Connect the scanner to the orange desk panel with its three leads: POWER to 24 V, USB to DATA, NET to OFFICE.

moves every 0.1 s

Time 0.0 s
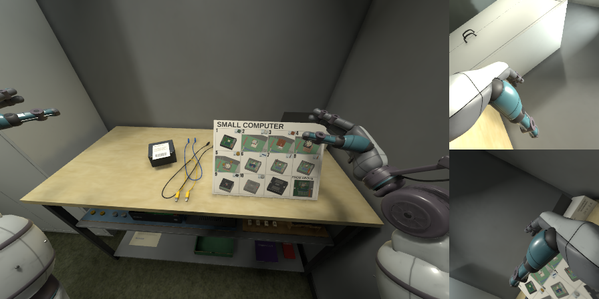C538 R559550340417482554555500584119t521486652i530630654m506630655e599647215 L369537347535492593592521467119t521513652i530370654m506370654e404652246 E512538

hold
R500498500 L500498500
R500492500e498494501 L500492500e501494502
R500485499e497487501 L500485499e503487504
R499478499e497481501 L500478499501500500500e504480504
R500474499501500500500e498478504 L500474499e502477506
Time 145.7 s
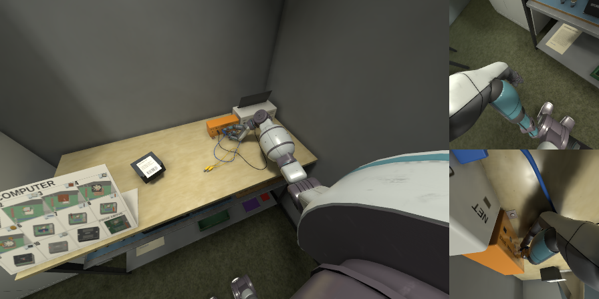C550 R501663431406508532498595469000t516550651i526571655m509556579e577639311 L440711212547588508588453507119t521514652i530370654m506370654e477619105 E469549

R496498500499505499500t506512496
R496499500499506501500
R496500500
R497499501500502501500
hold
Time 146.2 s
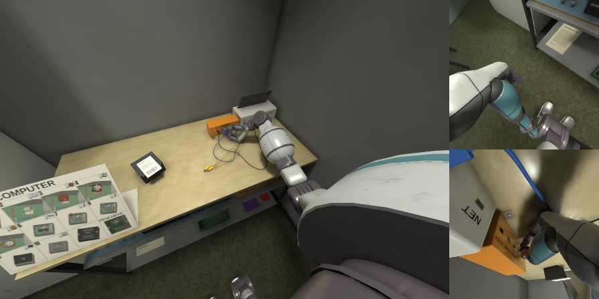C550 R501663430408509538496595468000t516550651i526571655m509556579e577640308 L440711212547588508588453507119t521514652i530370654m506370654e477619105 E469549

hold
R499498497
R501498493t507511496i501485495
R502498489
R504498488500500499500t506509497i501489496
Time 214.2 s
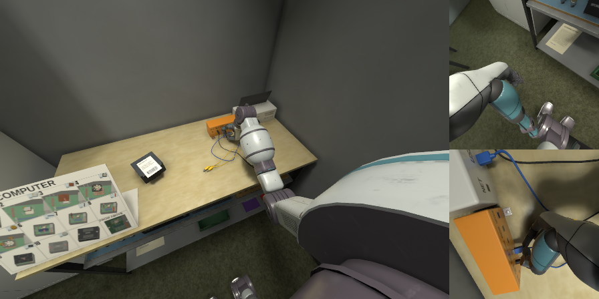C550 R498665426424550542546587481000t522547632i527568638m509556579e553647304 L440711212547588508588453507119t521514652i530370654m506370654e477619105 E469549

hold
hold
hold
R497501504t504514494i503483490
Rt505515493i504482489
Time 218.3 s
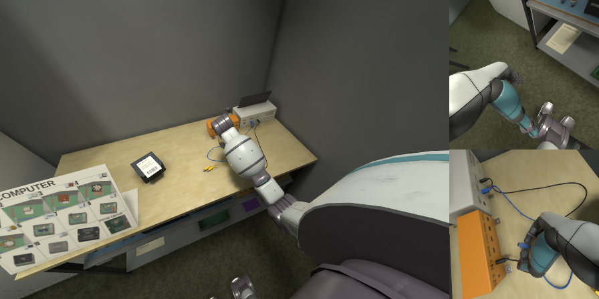C550 R499663412457570558580559489009t524537633i526579635m509554593e558650297 L440711212547588508588453507119t521514652i530370654m506370654e477619105 E469549

R497500476504504483500e483507485
R496501478504504483500e478508484
R496499486504504486500e480505489
R497500492503503489500e485503493
Re490501498
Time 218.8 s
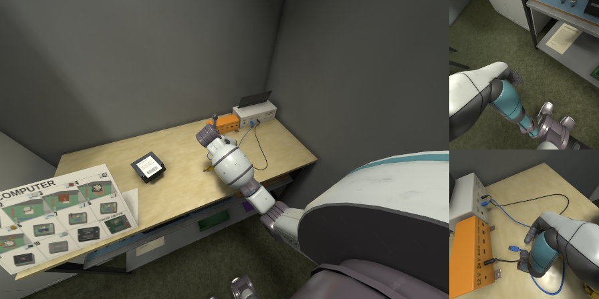C550 R498663403480573565592536487010t524537633i526580635m509554593e551653291 L440711212547588508588453507119t521514652i530370654m506370654e478619105 E469549

hold
hold
R500500500
hold
hold
R500505504499500492500
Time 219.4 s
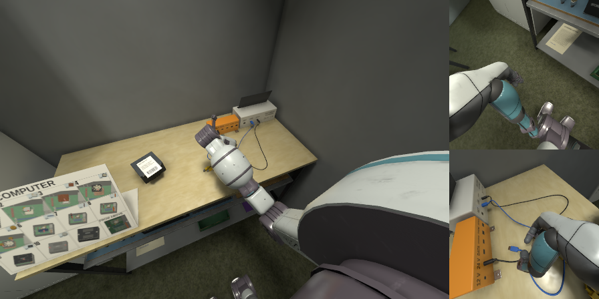C550 R498663403481573565592536486010t524537633i526580635m509554593e549653291 L440711212547588508588453507119t521514652i530370654m506370654e478619105 E469549

R500510508498500485500
R499513511497500482500
R499514511497501482500
R499516510497501483500
R500518510498500485500
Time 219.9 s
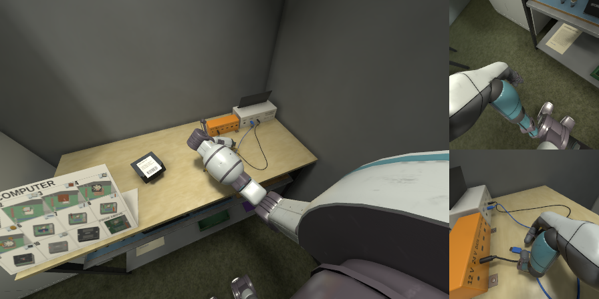C550 R499671408505579561599505485010t524537633i526580635m509554593e546649299 L440711212547588508588453507119t521514652i530370654m506370654e478619105 E469549

R500518509499500491500e496494511
R501515508
R501509504
hold
R500502500t499500501
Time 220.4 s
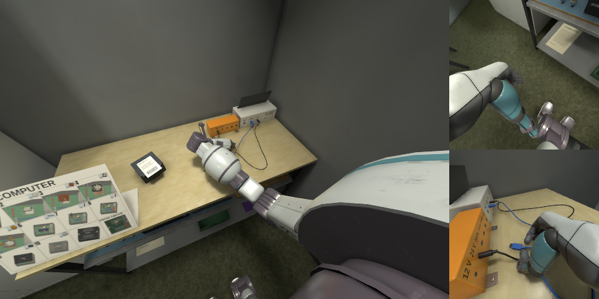C550 R500675410509579561599500485009t525537633i526579635m509554593e544648302 L440711212547588508588453507119t521514652i530370654m506370654e477619105 E469549

hold
Rt498500501
R500503500t498500501
R501505500
hold
Rt497500501
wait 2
R501501502
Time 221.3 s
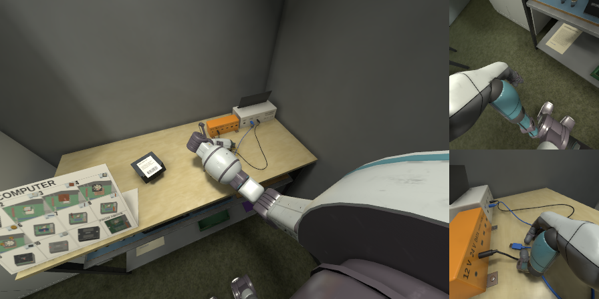C550 R500675411509579561599501485009t525537633i526579635m509554593e544648302 L440711212547588508588453507119t521514652i530370654m506370654e477619105 E469549

R501497503
R501499504t496499500
R501502504
R501504503
Rt500499501
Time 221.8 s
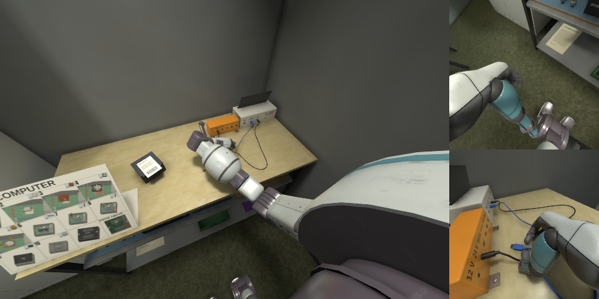C550 R500675412509579561599501485009t522537633i526579635m509554593e544647303 L440711212547588508588453507119t521514652i530370654m506370654e477619105 E469549

Rt501500501
Ri500498500
Rt502504501i501495500
hold
Ri501495500
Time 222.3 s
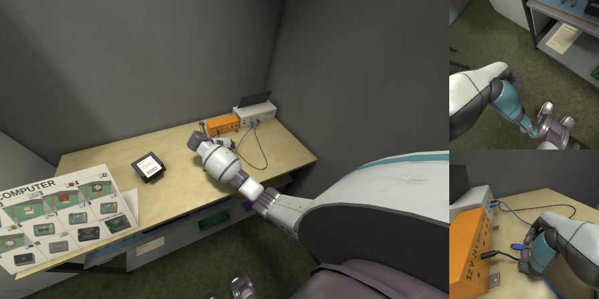C550 R500675412509579561599501485006t523539633i526577635m509554593e544647303 L440711212547588508588453507119t521514652i530370654m506370654e477619105 E469549

Rt500503500i500495500
Ri500495500
Rt500503500i501495500
Rt500504500i501495500
Rt499500500i500499500
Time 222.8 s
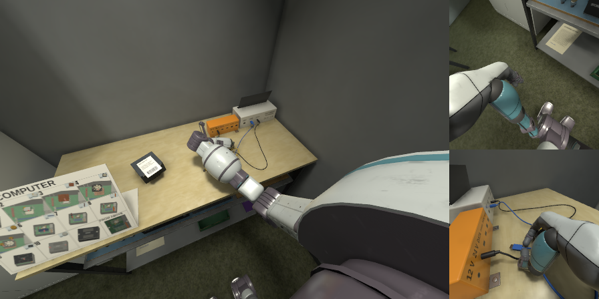C550 R500675412509579561599501485000t525542633i527570636m509554593e544647303 L440711212547588508588453507119t521514652i530370654m506370654e477619105 E469549

Rt500503499i501496498m500500499
Rt500506497i501493496m500499496
Rt500508497i501492496
Rm500500496
Rm500500496
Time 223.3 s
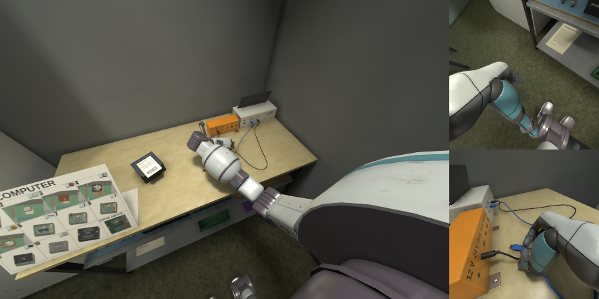C550 R500675412509579561599501485000t525541633i527569636m509553589e544647303 L440711212547588508588453507119t521514652i530370654m506370654e477619105 E469549

R501501500m500500496
R501499500m500500496
R500495499
R500489498t501509497m500500496
R499484497t500506498i501494497m500500496e496501497
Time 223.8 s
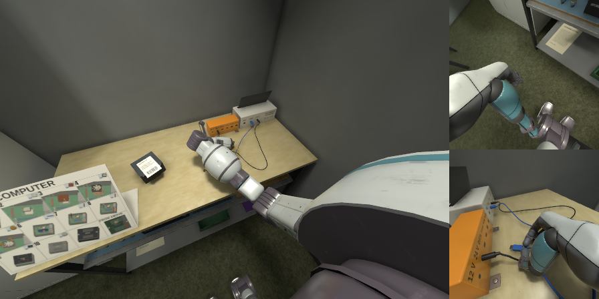C550 R500673411509579561599500485000t524542633i527570637m509554584e544647303 L440711212547588508588453507119t521514652i530370654m506370654e477619105 E469549

R499478495t500504498i501495497e491503493
R499475494m500502498
R500482496500500500500m500502500
Rm500501501
R500500500
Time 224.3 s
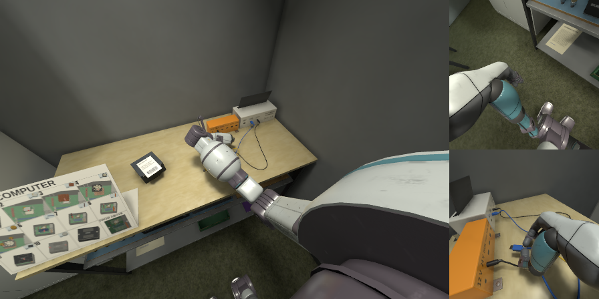C550 R500664409509579561599501485001t524542633i527569637m509555581e542648302 L440711212547588508588453507119t521514652i530370654m506370654e477619105 E469549

hold
hold
hold
R502501507500493501500
R504502514501487502500e515504493
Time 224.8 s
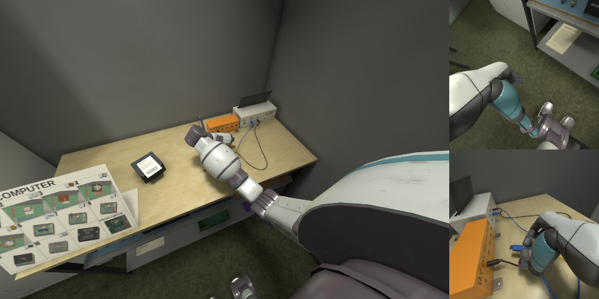C550 R500664410507579561599501488000t524542633i527569637m509555581e543648302 L440711212547588508588453507119t521514652i530370654m506370654e478619105 E469549

R506502516502483503500t501505498e517507487
R504502513502482503500t501506498i501494497m500500499e520507487
R504501512502482503500e528503492
R504501513502482503500t501507497i502493496m500501498e532500496
R505501515502482503500t501508497i502492496e533498499
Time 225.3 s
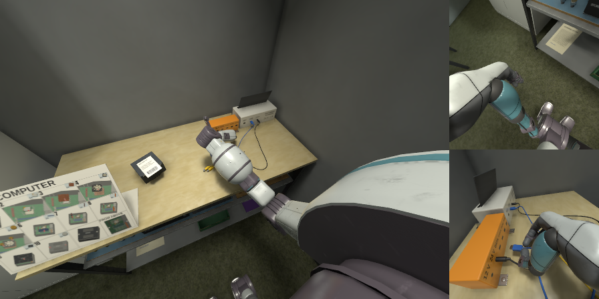C550 R501665418485577562598505517000t524542634i527570637m509555580e554650298 L440711212547588508588453506119t521514652i530370654m506370654e477619105 E469549

R505502515502483503500i502491495e531498501
R503501511501489502500m500500499
hold
Rt501507497i501492495
Rt501505498i501494497
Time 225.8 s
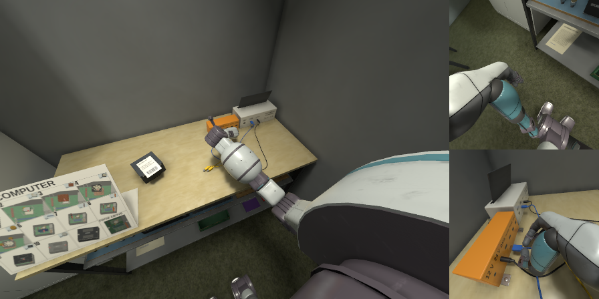C550 R501665422474576560594507532000t524542634i527570637m509556579e562649298 L440711212547588508588453507119t521514652i530370654m506370654e477619105 E469549

Ri501495497m500500501
Rt500504498m500499502
R500500501
R499500504m500499502
R498500506
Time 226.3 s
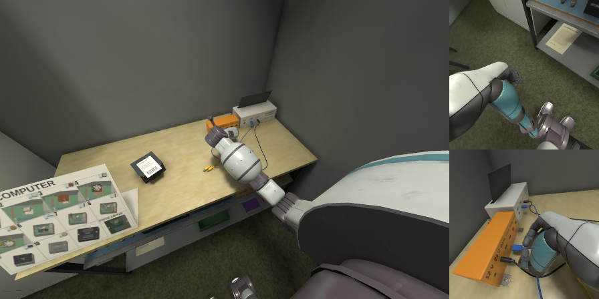C550 R501665422474576560594507532000t524542634i527570637m509555581e562649298 L440711212547588508588453507119t521514652i530370654m506370654e477619105 E469549

R498500506
R499500504
hold
hold
hold
R499500501501500501500
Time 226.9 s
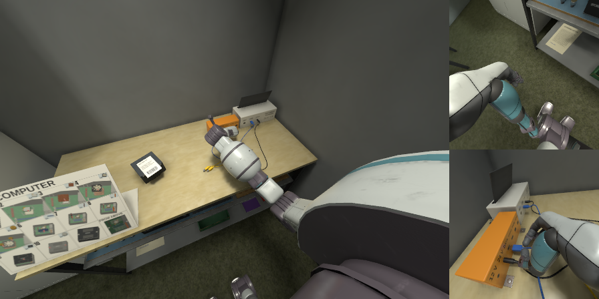C550 R501665424474576560594507532000t524542634i527570637m509555581e561648299 L440711212547588508588453507119t521514652i530370654m506370654e477619105 E469549

R499500503501501502500
R499501503
R499500503
R498500503
R498499503t500503499i500497499
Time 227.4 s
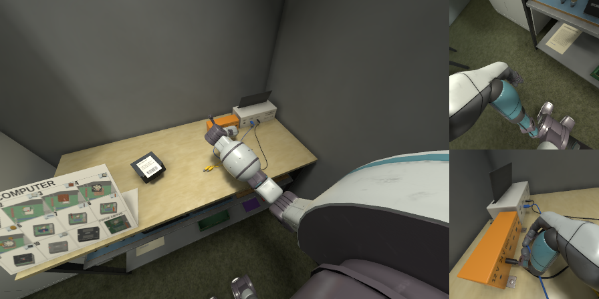C550 R500665425473575561595509531000t524545632i528566635m509555581e560648300 L440711212547588508588453507119t521514652i530370654m506370654e477619105 E469549

R499500502i500498500
hold
Ri500498499
Rt500503499
hold
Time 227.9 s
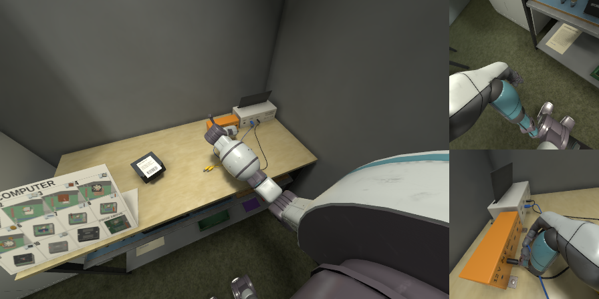C550 R500665426473575561595509531000t524545632i528565635m509555581e560648300 L440711212547588508588453507119t521514652i530370654m506370654e477619105 E469549

hold
R502504496
R505508491499501499500
R507511487497502498500i500497499
R507509487495503497500e501501497
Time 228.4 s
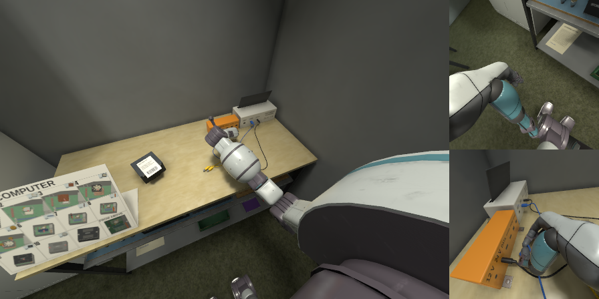C550 R501667424474576560595508531000t524545632i528565635m509555581e561649298 L440711212547588508588453507119t521514652i530370654m506370654e477619105 E469549

R508511486493505496500e499500499
R509511486492506494500
R508512487491506494500
R507511489492505494500t501503499i501497499
R505509492493504495500t501504499m500501499
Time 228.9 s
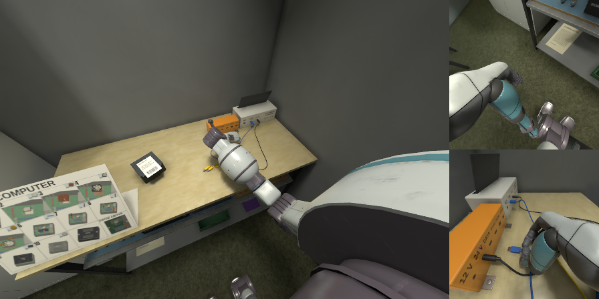C550 R506673416486585551598503521000t524547632i528563635m509555581e558649298 L440711212547588508588453507119t521514652i530370654m506370654e477619105 E469549

R504507494495503496500t501505499i501496498m500501498
R501503498497502498500t501505499
Rt500503499i500497498m500500499
R500502500i500497499m500499503
R500500500m500499504
